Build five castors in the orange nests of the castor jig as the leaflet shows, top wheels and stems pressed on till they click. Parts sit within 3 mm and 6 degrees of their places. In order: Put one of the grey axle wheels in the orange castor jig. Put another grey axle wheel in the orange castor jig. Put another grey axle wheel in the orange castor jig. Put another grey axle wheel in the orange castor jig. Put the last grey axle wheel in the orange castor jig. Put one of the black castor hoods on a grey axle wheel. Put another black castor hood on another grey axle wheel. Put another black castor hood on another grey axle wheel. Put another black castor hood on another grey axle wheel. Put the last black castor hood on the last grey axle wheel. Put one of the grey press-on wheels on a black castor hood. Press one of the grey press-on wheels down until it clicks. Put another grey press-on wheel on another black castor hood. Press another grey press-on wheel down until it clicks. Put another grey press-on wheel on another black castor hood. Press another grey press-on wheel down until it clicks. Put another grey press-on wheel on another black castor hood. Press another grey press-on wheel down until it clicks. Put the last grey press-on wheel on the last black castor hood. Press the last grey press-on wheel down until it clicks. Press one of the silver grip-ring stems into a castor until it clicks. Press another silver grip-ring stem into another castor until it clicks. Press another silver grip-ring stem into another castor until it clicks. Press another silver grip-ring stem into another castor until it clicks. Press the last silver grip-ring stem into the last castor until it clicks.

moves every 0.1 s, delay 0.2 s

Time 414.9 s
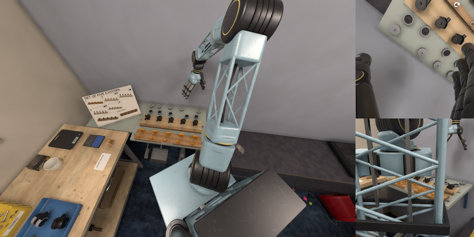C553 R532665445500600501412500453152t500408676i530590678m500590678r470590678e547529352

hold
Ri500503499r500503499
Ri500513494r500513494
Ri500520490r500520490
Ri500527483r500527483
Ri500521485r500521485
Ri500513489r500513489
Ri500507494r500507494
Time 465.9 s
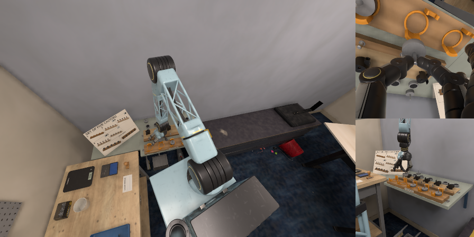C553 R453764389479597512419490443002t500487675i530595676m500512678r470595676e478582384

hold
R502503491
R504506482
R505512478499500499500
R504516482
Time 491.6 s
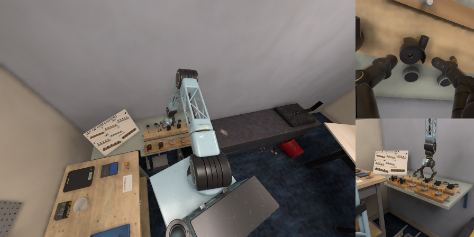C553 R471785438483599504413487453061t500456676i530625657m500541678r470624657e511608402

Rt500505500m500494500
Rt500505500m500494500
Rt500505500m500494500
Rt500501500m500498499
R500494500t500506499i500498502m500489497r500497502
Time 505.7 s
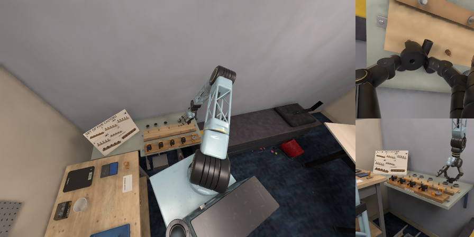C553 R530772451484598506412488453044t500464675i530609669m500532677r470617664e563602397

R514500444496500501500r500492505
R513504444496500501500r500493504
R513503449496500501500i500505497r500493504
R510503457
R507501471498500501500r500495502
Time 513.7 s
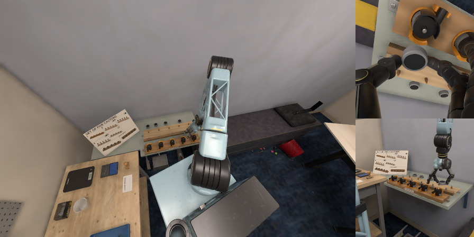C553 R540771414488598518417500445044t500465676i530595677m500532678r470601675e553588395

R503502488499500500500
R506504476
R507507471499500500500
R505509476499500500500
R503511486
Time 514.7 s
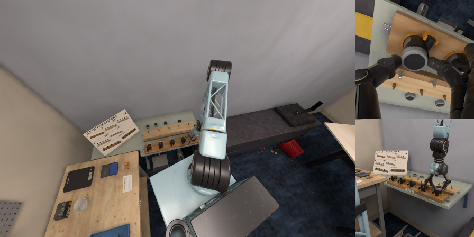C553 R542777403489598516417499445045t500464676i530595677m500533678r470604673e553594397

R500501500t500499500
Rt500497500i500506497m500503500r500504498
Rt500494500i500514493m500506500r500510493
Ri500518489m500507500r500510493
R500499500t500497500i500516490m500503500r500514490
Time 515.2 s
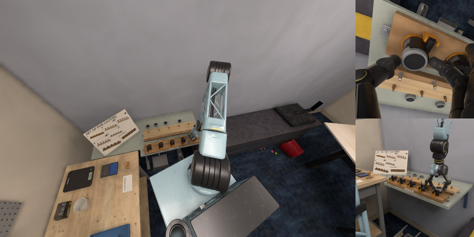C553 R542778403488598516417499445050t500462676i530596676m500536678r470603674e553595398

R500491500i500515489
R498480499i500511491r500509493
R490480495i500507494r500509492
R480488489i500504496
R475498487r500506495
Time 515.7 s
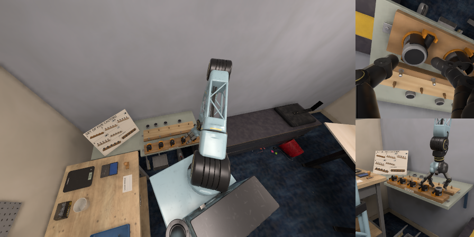C553 R542773403489598516417499445059t500458676i530621660m500541678r470617663e553592397

R477502489i500502499r500503497
R485506492
R494509496
R499511499
R500512500r500503497
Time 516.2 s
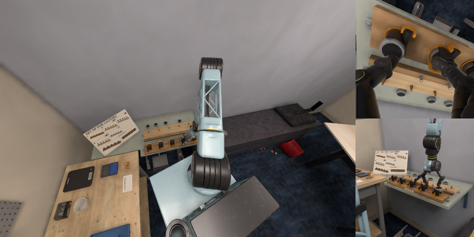C553 R532773397489598516417499445059t500458676i530625656m500541678r470621660e542590398

R499511499r500503497
Rt500498501r500503497
Rt500498502r500503497
Rt500497502r500503497
hold
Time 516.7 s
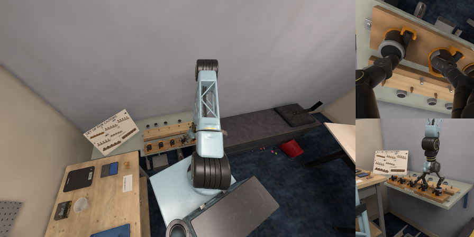C553 R533775398491598518417502445058t500459675i530625657m500541678r470618663e537593400

R499503499r500505496
R500490500t500497502e526488494
R498479506498501503500t500497502r500506495
R492475520499505502500t500499501r500505496
R484483534500508502500t500501500r500504496
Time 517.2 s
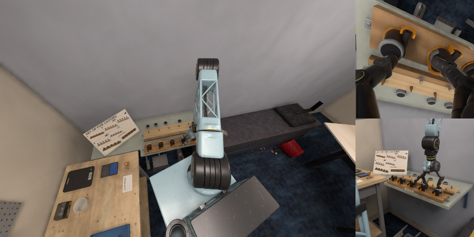C553 R532774397491598517417502445060t500457676i530625657m500541678r470619662e538591398

R478495545500511501500t500501499r500503497
R478503550500512500500t500501499
R477506552500513500500t500501499
R476506552500513500500
R476506552501513500500
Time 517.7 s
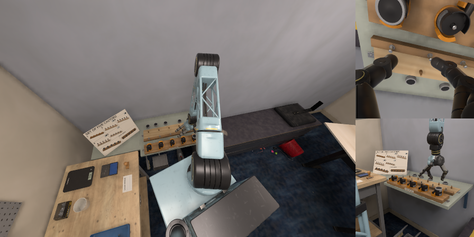C553 R523768417492598518409500459060t500457676i530625657m500540678r470624657e535584396

R477506552501513500500
R477506551501513499500
R477507551501512499500
R476511550501509500500
R480515546501506500500
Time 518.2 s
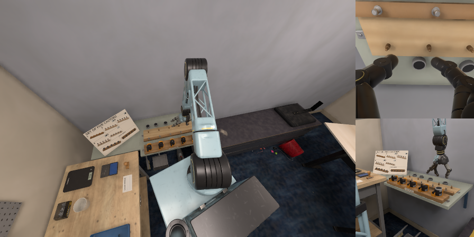C553 R511771443496598520402500482059t500458676i530625657m500540678r470624657e521591399

R484517538501503500500
R489514526
R494508512
R499502503501500500500
hold
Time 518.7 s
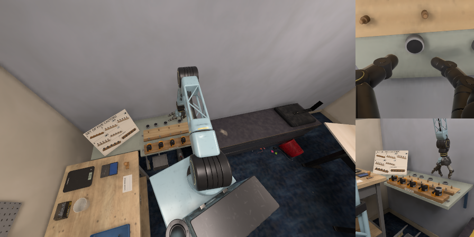C553 R503778462497598520401500490059t500458676i530625657m500540678r470624657e512604401

hold
R500514501
R501527503
R501534502
R501528502t500502500m500498500
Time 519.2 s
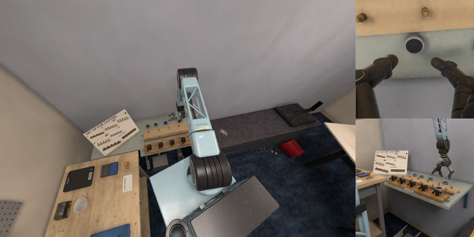C553 R503781463497598521401500490059t500458676i530625657m500540678r470624657e512607402

R500521500t500505500m500495500
R500514499m500495500
R500507500t500505500m500495500
R500503499t500505500m500495500
Rt500505500m500495500
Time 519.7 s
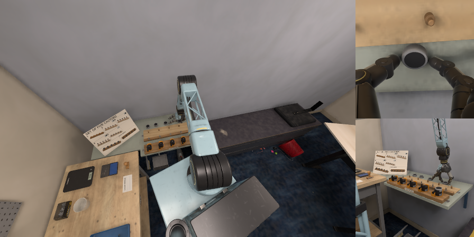C553 R503793464497598521401500490051t500461676i530625657m500536678r470624657e512619403

Rt500501500m500499500
Rt500503499i500499501m500494498r500499501
R500491500t500507498i500496504m500488496r500493506
R500476500t500510498i500492507m500484496
R501460497i500491507r500492506
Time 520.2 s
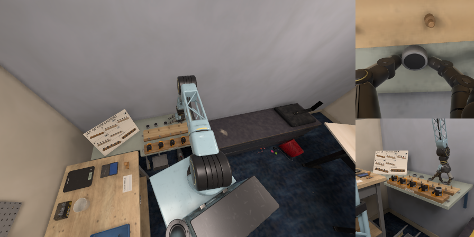C553 R503793463497598521401500490046t500464676i530624657m500533678r470624658e512620403

R501451491500498500500t500510498i500492507r500492506e499451492
R503454478500494500500i500492506r500492506
R505467461499490500500i500492505r500492505
R508482448499488500500i500492505r500492505
R508493443499486500500i500494504r500492505
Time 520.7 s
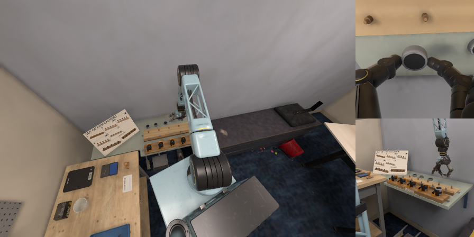C553 R504773458496598522401500484044t500465676i530612667m500532678r470611668e513601400

R508499441499486500500i500493504r500492505
R507501440499486500500i500495503r500493504
R507501441499486500500
R507500442499485500500i500498501
R507500447499487500500
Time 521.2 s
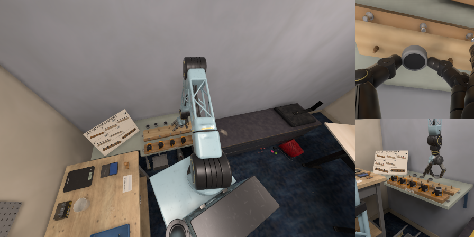C553 R508770429492598520408500461044t500465676i530602674m500532678r470600675e520589398

R506500455500489500500r500498501
R504500470500493500500
R502501485i500498500
R500501497499499500500
Ri500497501
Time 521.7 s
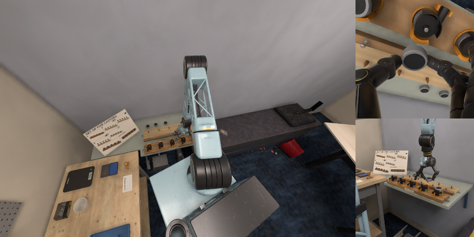C553 R511770407489598518417501445044t500465676i530600675m500532678r470597676e520587397

Ri500497501
R501500498e506500501
R503501487e502501501
R505503476499500499500e496504501
R505507473e491508502
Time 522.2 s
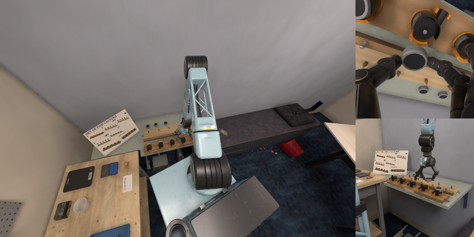C553 R511771406489598517417500444044t500465676i530595676m500532678r470597676e521588397

R503509477e491512503
R502511486e495513504
R502510495t500507498m500489497e497511503
R501510500t500503499m500496499e499511503
R500510500t500499500m500501500e499510503
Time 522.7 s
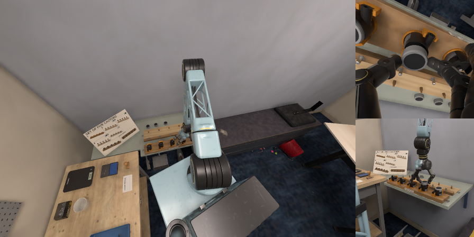C553 R513775396489598517417500444044t500465676i530595676m500532678r470597676e519592399

R500507500e499507502
Rt500499500e500502501
Rt500499500m500501500
Rt500497500m500503500
Rt500494500i500510495m500506500r500509495
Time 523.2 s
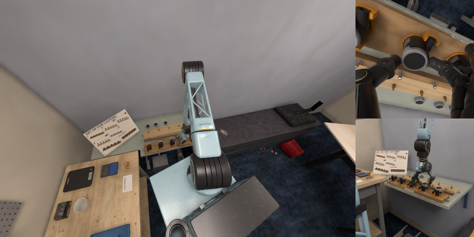C553 R513778396489598516417500444048t500463676i530595676m500534678r470597676e518596400

Ri500517491m500506500r500516490
R500499500t500497500i500517490m500503500r500516490
R500491499i500516490r500516489
R498481499i500513491r500513490
R490482494i500510492r500509493
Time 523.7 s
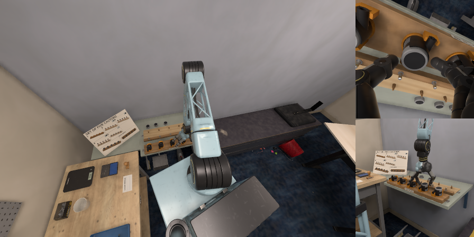C553 R513778396489598516417500444058t500458676i530609668m500540678r470610668e518596400

R479490489r500505496
R475499487r500502498e472500496
R477502489i500503497e475503497
R486506492r500501499e485506500
R494509496i500504496r500504496e492510502
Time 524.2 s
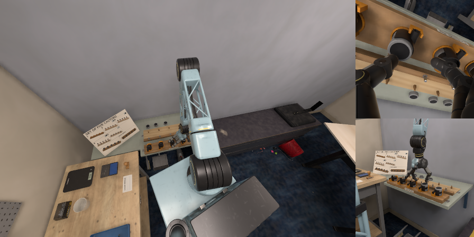C553 R506772392490598516417500444058t500458676i530622660m500540678r470623659e512590397

R499512499e496513503
R500511500e499512503
R500510500i500503497e504510504
R500510500499500501500e507511504
Re511509505
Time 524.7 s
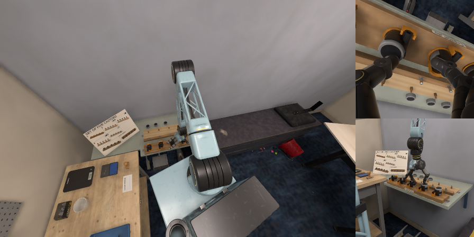C553 R503775391491598518417502444058t500459675i530622660m500540678r470622659e505593398

Rt500497502
R499508499i500503497
R499503499t500496503
R499491500
R497480505t500496502i500503497m500501500
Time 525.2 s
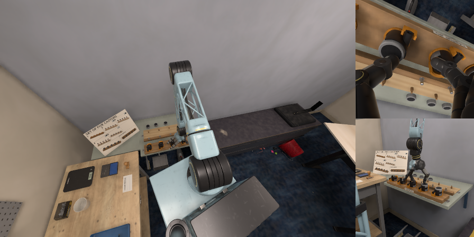C553 R503776391492598519417504444057t500459675i530620661m500540678r470622659e501594397

R491475516499501502500t500499500e516471493
R483481526499502501500t500501499i500503497e506477493
R475493537499503501500i500503497
R471501544500503501500i500503497
R471505545500503501500i500507494
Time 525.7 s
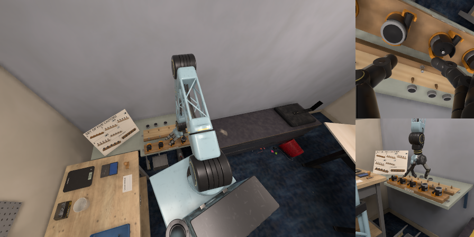C553 R499767396491598517416502445061t500456677i530619662m500541678r470622659e505584394

R471505544500503501500
R471505545500503500500i500508493
R471505545501503500500i500503497
R470505545501503500500
R471505544501503501500
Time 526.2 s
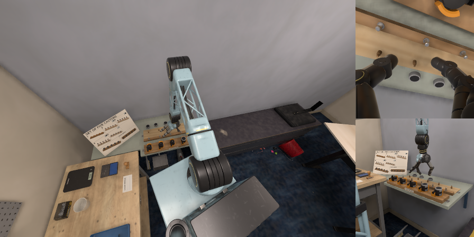C553 R483769420491598517413500450060t500457676i530625657m500541678r470622659e499587393

R471505545501504501500
R472507544
R472511543501502500500
R475514540501502500500
R479516532
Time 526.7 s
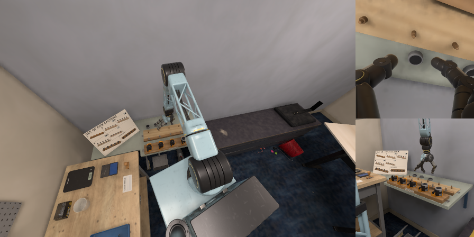C553 R469772441491598518411500455060t500457676i530625657m500541678r470622659e491595394

R486514522
R494508510
hold
hold
hold
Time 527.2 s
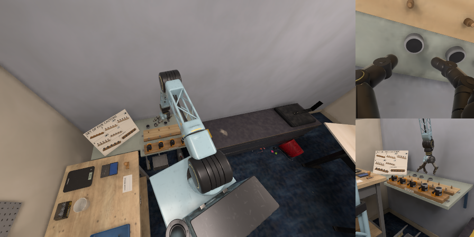C553 R460779455491598519410500457060t500457676i530625657m500541678r470622659e487607395

R500513501
R500526503
R500533502
R500529502t500502500m500499500r500503497
R500522500t500505500m500495500
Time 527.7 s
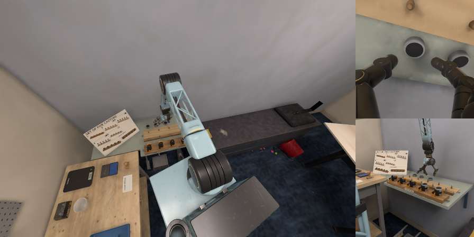C553 R460785456491598519410500457060t500457676i530625657m500541678r470622659e487612396

R500514500t500505500
R500507500t500505500m500495500r500503497
Rt500505500m500495500
Rt500505500m500495500
Rt500506500m500495500
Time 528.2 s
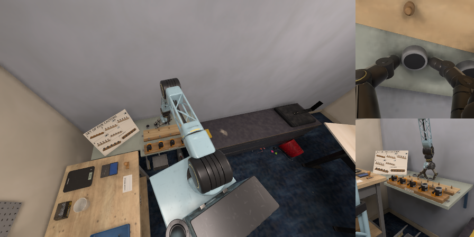C553 R460794456491598519410500457050t500462676i530625657m500535678r470621660e487622397

Rt500503499i500499501m500496499
R500493500t500506498i500494505m500490497r500501499e496493498
R500480500t500509497i500493506m500485496r500497503
R501464498i500492506r500493505
R502454494500499500500t500510498i500492506m500485497r500493506
R506455485i500492506m500485496r500492505
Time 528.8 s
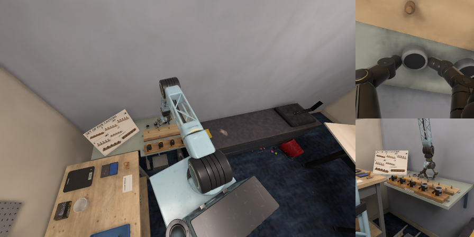C553 R460790456491598519410500457045t500465676i530620661m500533678r470619662e486619396

R510464472499498500500i500492505r500492505
R515477459499497500500i500492505r500492505
R517489453499496500500i500492505r500492505
R519497450499496500500i500492505r500492504
R519501450499497499500i500492505
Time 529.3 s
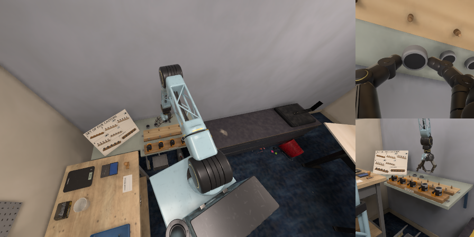C553 R464771446490598519411500454044t500465676i530608669m500533678r470606671e489597394

R518500450499497500500i500493503r500496502
R517500449499496500500r500496502
R519500450500496500500e505493499
R519500450500496500500i500498501e503495499
R517501455e503498500
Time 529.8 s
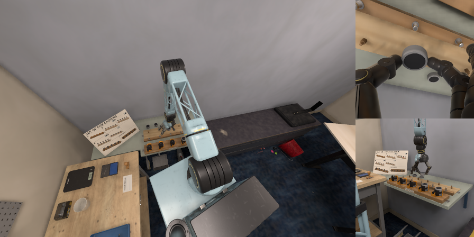C553 R474771420489598518414500449044t500465676i530597675m500533678r470597675e492589392

R513500463499498500500e502499500
R509501476e501500500
R504500489
hold
hold
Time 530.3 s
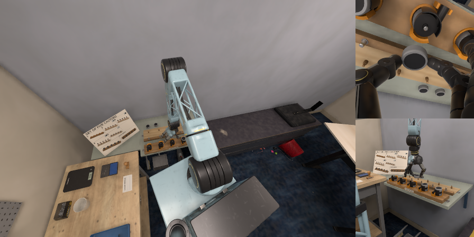C553 R481770400488598518417500445044t500465676i530595676m500533678r470595676e492587392

hold
R503501488500499499500
R505503476
R505507472e494509502
R504509477e498511504
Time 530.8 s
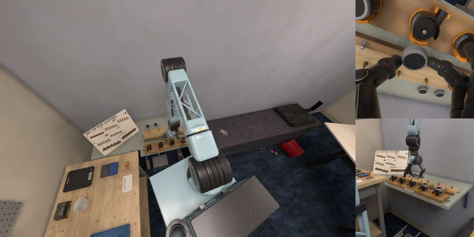C553 R482771398488598517417500445044t500465676i530595676m500533678r470595676e491587391

R504510487e497513503
R501510495t500507498m500489497
R500510499t500502499m500496499
R500510500t500499500m500501500
R501507501
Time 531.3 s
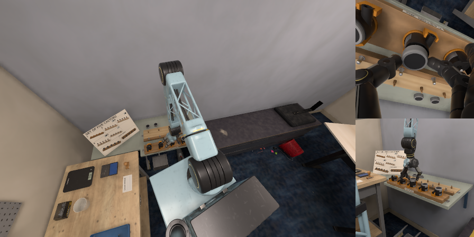C553 R483775389489598517417500444044t500465676i530595676m500533678r470595676e489593392

R500503500t500499500m500501500
hold
Rt500497500m500503500
Rt500494500i500510495m500506500r500510495
Ri500517491m500505500r500517491
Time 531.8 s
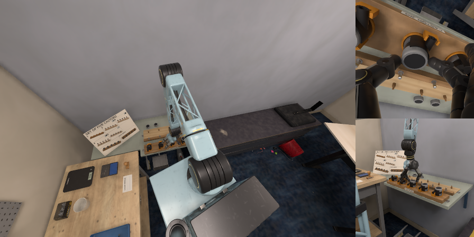C553 R484778389489598517417500444048t500463676i530595676m500535678r470595676e488596393

R500499500t500497500i500517490r500518489
R500491500i500516489r500513491
R498481499i500514490r500510493
R490481494i500511492r500510492
R480490489r500507494
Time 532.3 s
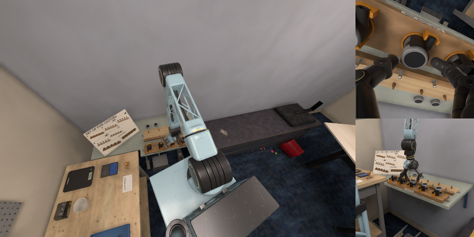C553 R484777389489598517417500444058t500458676i530613666m500540678r470614666e488595393

R475499486i500502498
R477503489
R486506492i500503497e486507496
R494509496r500501499
R499511499
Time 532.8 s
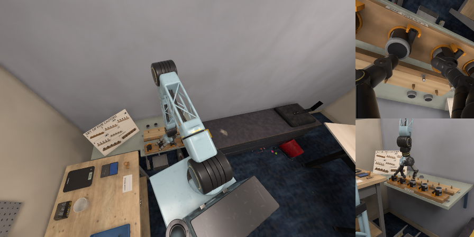C553 R475772384489598517417500444058t500458676i530622659m500540678r470624658e480590388

R500511500
R499510500r500502498
R499509500t500498501r500502498
hold
R500508500
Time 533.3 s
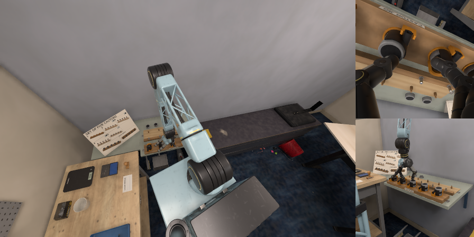C553 R473775384490598519417502444058t500458675i530622659m500540678r470623658e475593387

hold
R500503500t500498502
R500490500r500503497
R497479505498501503500t500498502
R491475516
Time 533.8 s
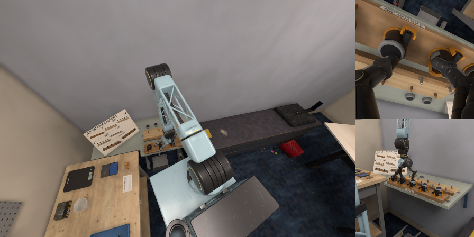C553 R473775383491598519417503444058t500458675i530622659m500540678r470623659e473593386

R483481528499502501500t500501499
R476493539499503501500t500501499
R472502545499503500500
R472506546500503500500
R471505545500503500500
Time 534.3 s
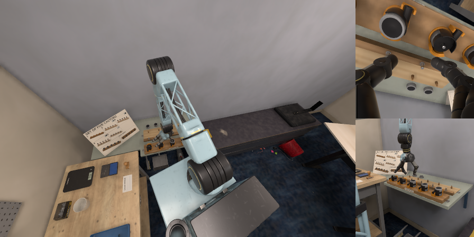C553 R467767393489598518416500446059t500457676i530622659m500540678r470622659e477583384

R471505545500503500500
R471504546501503500500
R471505546501503501500
R471505545501504501500
R472505546
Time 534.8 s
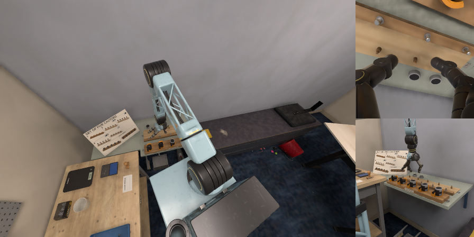C553 R452769416490598517413500451059t500457676i530622659m500540678r470622659e472589383

R472507545501503500500
R473511544e485530500
R474515539500502500500
R479516532
R486513523
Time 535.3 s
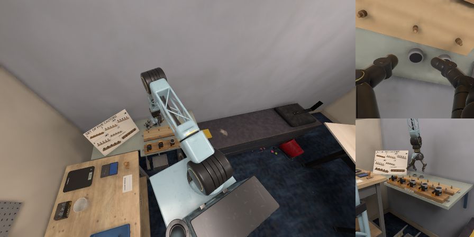C553 R438773439491598518410500456059t500457676i530622659m500540678r470622659e466600384

R495508511
R499502503
hold
hold
R500514501
